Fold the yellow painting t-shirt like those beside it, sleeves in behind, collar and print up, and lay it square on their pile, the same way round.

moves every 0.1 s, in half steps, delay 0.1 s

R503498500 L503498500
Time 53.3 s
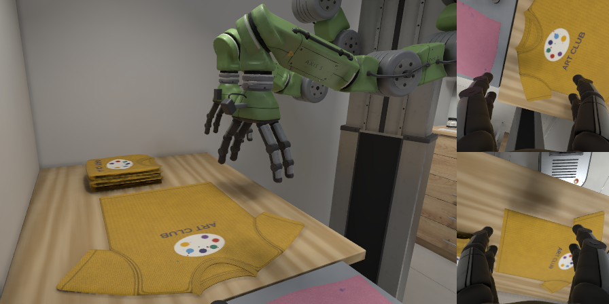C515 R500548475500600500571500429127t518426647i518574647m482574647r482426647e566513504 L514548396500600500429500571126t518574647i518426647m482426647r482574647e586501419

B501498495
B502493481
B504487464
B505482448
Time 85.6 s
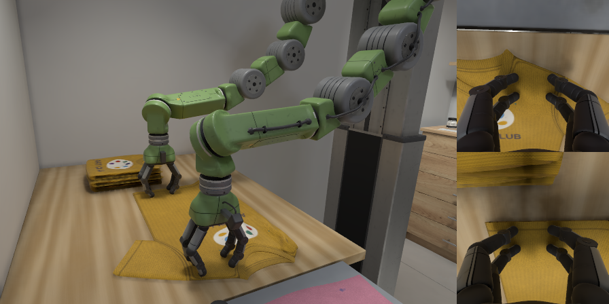C515 R448594470500600500589500546048t518469646i518532646m482532646r482470647e515512504 L495594381500600500411500454046t519531647i518469647m482469646r482532647e563515416

R504512502m500499501 L501502502
L501504502
R504510502i500498501
Rt500500501 L500506500
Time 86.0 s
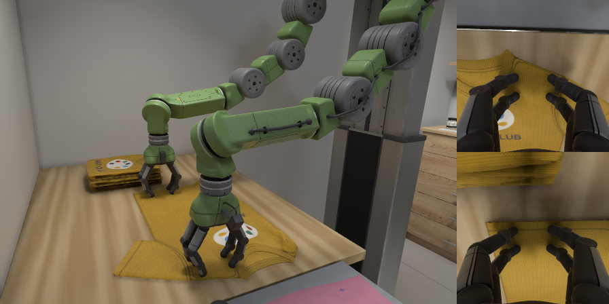C515 R448594470500600500589500546048t518469646i518532646m482531647r482470646e515511504 L495594381500600500411500454046t519531647i518469646m482469646r482531647e562515416

Rr500498500
hold
R504510502 Lm500500501
hold
R504508502i500498500 Li500501501
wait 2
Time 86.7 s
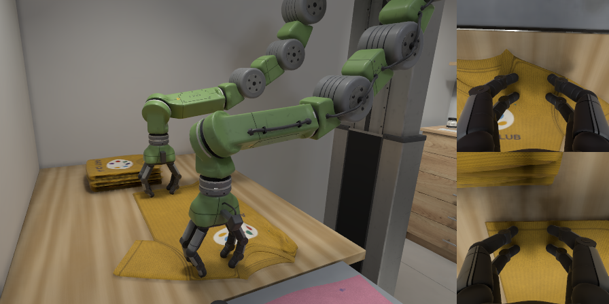C515 R448594470500600500589500546047t518469647i518531647m482531647r482468646e515511504 L495594381500600500411500454047t519531647i518468647m482469647r482531646e562515416

Rt501501499
Rr500499501
hold
Rr500500501
Rt499502500i500496500m500497500r500502500 Lt500497500i500504500m500503500r500498500
R505510504t499504500i500495500m500495500r500505500 L504506502t500495500i500506500m500505500r500495500
R508510504i500495500r500505500 L507506503t500495500
Rt500504500i500495500m500495500r500505500 L508506504t500495500i500505500m500505500r500495500
R508510504t500504500i500495500m500495500r500505500 L508506504t500495500i500505500m500505500r500495500
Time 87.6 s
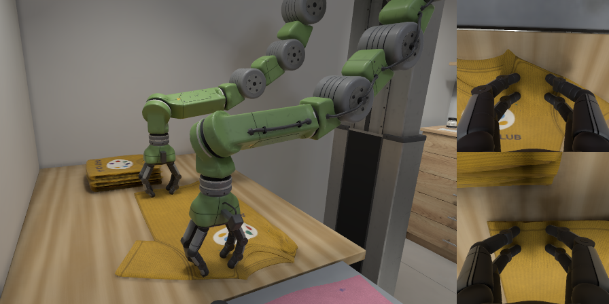C515 R449594471500600500589500546040t518473646i518528646m482528647r482471647e515511504 L496594381500600500411500454039t519527647i518472647m482471647r482528646e562515416

R509510506t500504500i500495500m500495500r500505500 L507506503t500495500i500505500m500505500
R509510506t500504500i500495500m500495500r500505500 L507506503t500495500i500505500m500505500r500495500
R509510506t500504500i500496500m500495500r500505500 L507506503t500495500i500505500m500505500r500496500
R509510506t500504500i500496500m500495500r500505500 L508506504t500495500i500505500m500505500r500496500
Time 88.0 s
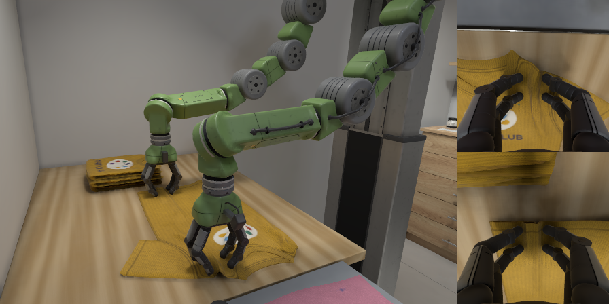C515 R450594471500600500589500546030t518478646i518523646m482523646r482477646e517512505 L497594381500600500411500454027t519520647i518478646m482477646r482523646e564516417

R509510506t500504500i500496500r500505500 L508506504t500495500i500504500m500504500r500496500
R509510506t500504500i500496500m500496500r500505500 L508506504t500495500i500504500m500504500r500496500
R511508505t500504500m500496500r500504500 L508506504t500495500i500504500m500504500r500496500
R511510505t500504501i500497501m500496501r500504501 L508508504t500495500i500504500m500504500r500496500
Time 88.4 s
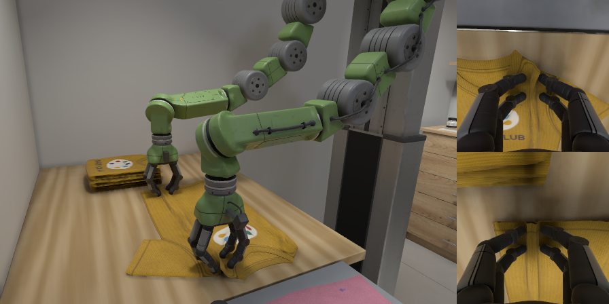C515 R451594472500600500589501546021t518482646i518519646m482519646r482482646e518513506 L498594382500600500411500454016t519514647i518482646m482482646r482518646e565517418

R509510506t500504501i500497501m500496501r500504501 L508506504t500495500i500504500m500504500r500496500
R509510506t500504500i500497500m500496500r500504500 L508506504t500495500i500504501m500504501r500496501
R512510506t500505500i500496500m500495500r500506500 L508506504t500495500i500503501m500503501r500496501
R512510506t500505500i500496500m500495500r500506500 L508508504t500495500i500504500m500504500r500496500
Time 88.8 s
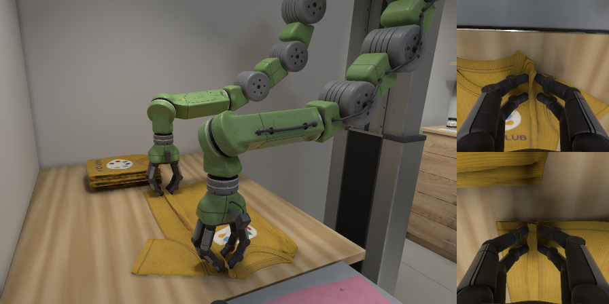C515 R452594472499600500589501546013t518487647i518516646m482514646r482486647e519514506 L499594382499600500411499454006t518509647i518487646m482486646r482514646e566518418

R511510505t500505500i500496500m500496500 L509508506t500495500i500505500m500505500r500495500
R511510505t500505500i500496500m500495500r500505500 L511506505t500494500i500505500m500505500r500495500
R512510506t500505500i500496500m500495500r500506500 L511508505t500499499i500505500m500505500r500495500
R512510506t500505500i500496500m500495500 L511508505i500502499m500505500r500494500
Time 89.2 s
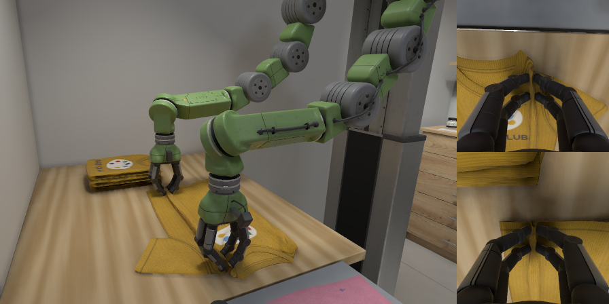C515 R453594472499600499589501546004t518492647i518512646m482510647r482490647e521515507 L499594383499600500411499454002t518506648i518488647m482490647r482510647e567519419

Rt500501499i500495500m500494499r500502499 Lm500506499r500493499
Ri500494500m500493499 Lm500507499r500498499
R508510504i500493499m500493499 L507508503500500497500m500503499r500496498
Rt500508497i500491496m500491496r500511496 Lt500487494i500519492m500519490r500479490
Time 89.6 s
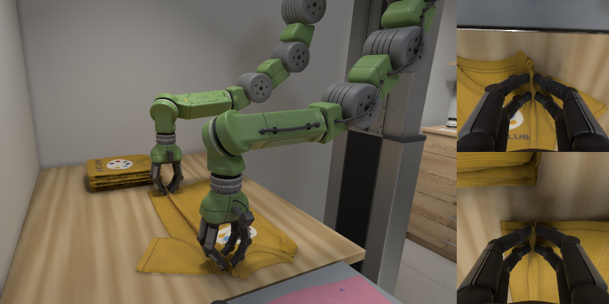C515 R453594473499600499589501546003t518491647i518510647m482508647r482489648e521515507 L500594383499600500411499454003t518508647i518489647m482492648r482510648e568519419

Rt500521489i500475485m500475484r500529484 Lt500475485i500534479m500534477r500463476
Rt500532480i500461471m500461470r500543470 Lt500468478i500544467m500544465r500453464
Rt500534477i500457467m500458466r500546465
Lr500454465
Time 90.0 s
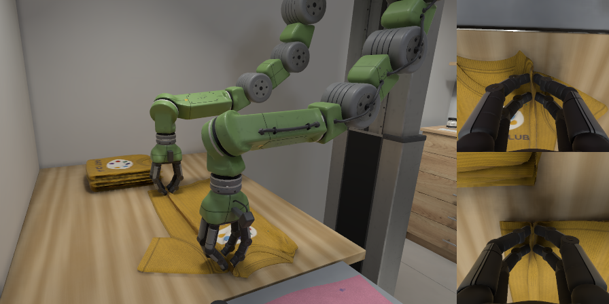C515 R453594473499600500589501546001t518492647i518509646m482506646r482489647e521515507 L500594383500600500411500454000t518506646i518490646m482493647r482509647e568519419

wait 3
R506500505 L507498503
R509492506 L507490503
R507484507500498497500 L507482503
R506478505 L507478503
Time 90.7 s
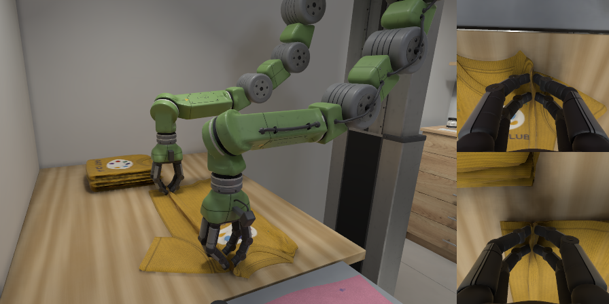C515 R454593473500600500589500546001t518492647i518509646m482506646r482490647e522515508 L501593383500600500411500454000t518506646i518490646m482493647r482509647e569519420

R508474504502500499500 L510476503
R509474506 L511474505
R512472506 L512474506
R513472508 L512472506
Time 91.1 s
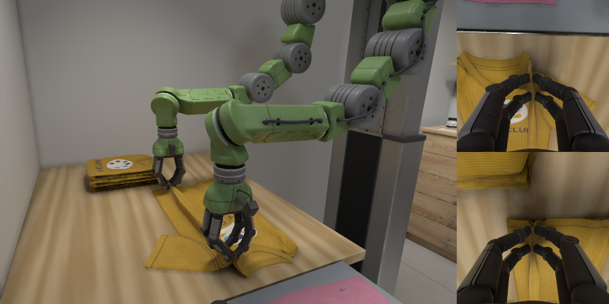C515 R455588474501600501589499546001t518492647i518509646m482506646r482490647e524515509 L502588384500600500411500454000t518506646i518490646m482493647r482509647e571520421

R516474508 L515472507
R516472508 L517472507
R520470510 L519472509
R523472511 L523472511
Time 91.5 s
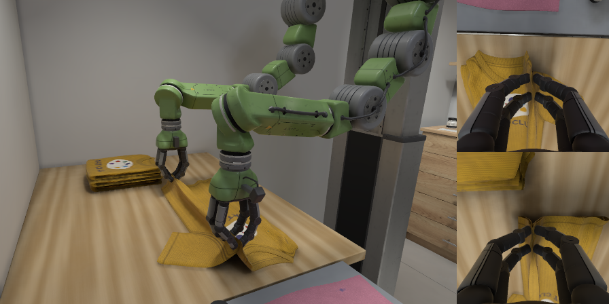C515 R458582476501600501589499546001t518492647i518509646m482506646r482490647e528515511 L505582385500600500411500454000t518506646i518490646m482493647r482509647e574520422

R524472512 L524472512
R524470512 L527470513
R528472515 L528470515
R528472515 L528472515
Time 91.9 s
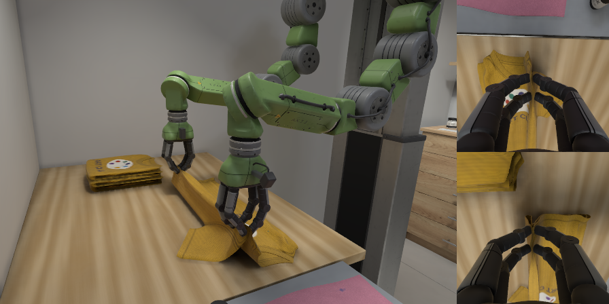C515 R463577478501600501589499546001t518492647i518509646m482506646r482490647e531515512 L509576388500600500411500454000t518506646i518490646m482493647r482509647e578521424

R528472515 L528472515
R528472515 L529472513
R528472515 L529472513
R528472515 L528472515
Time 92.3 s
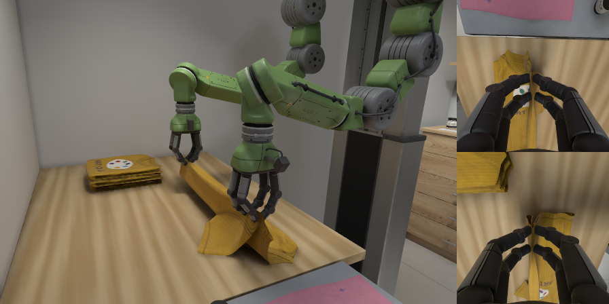C515 R468571481501600500589499546001t518492647i518509646m482506646r482490647e537515515 L515570391500600500411500454000t518506646i518490646m482493647r482509647e583521427

R528474515 L528474515
R528474515 L528476515
R528474515 L528476515
R528476515 L528476515
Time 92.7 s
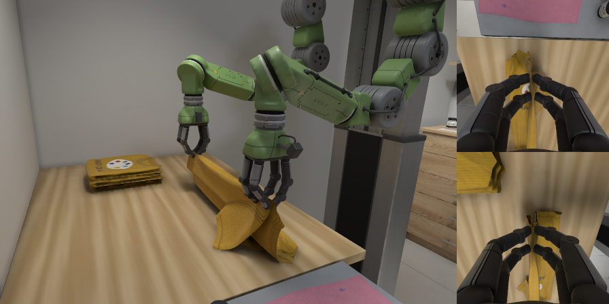C515 R475564484501600501589499546001t518492647i518509646m482506646r482490647e543514518 L522564394500600500411500454000t518506646i518490646m482493647r482509647e589520430

R528478515 L528476515
R528478515 L528478515
R527478513 L527478513
R527480513 L527480513
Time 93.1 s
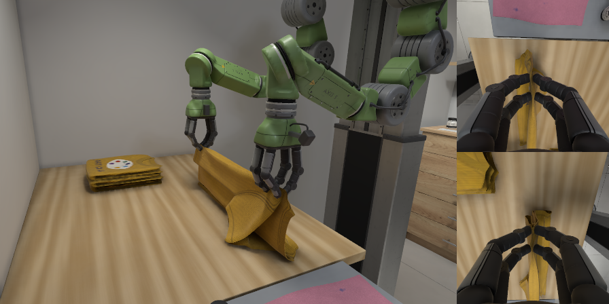C515 R480559487501600501589499546001t518492647i518509646m482506646r482490647e548512521 L527559397500600500411500454000t518506646i518490646m482493647r482509647e593518432

R524480512 L527480513
R524482512 L524482512
R524482512 L523484511
R524484512 L523484511
